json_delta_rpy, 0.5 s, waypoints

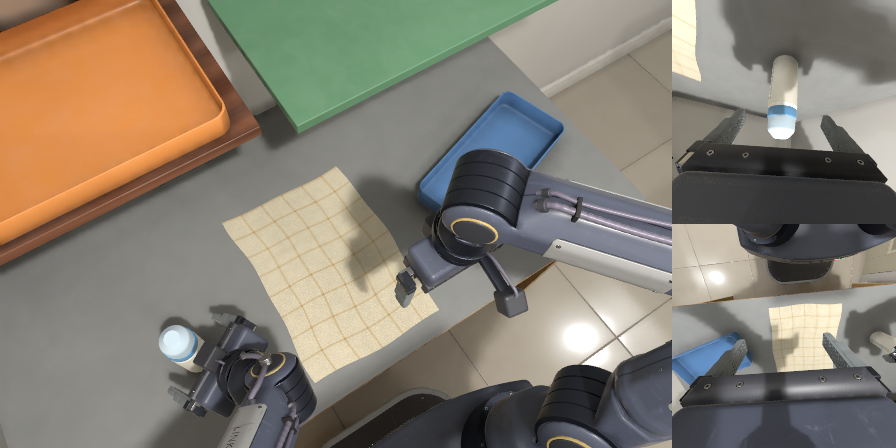R 310 -127 275, 0 0 -100, 0 100 0, 110. L 420 209 144, 59 38 -71, -54 84 0, 110. Base. Camera 195 101 916, 36 -21 -91, -52 -85 -1

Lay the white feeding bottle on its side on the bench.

{"right": {"position": {"x": 0.2, "y": 0.0, "z": -0.1}, "rotation": {"roll": 0.0, "pitch": -0.1, "yaw": 0.0}}, "left": {"position": {"x": 51.0, "y": 31.7, "z": -49.2}, "rotation": {"roll": 0.0, "pitch": -0.5, "yaw": 0.0}, "grip": 0.75}, "base": {"forward": 0.1, "left": -0.1, "turn_left": 0.0}}
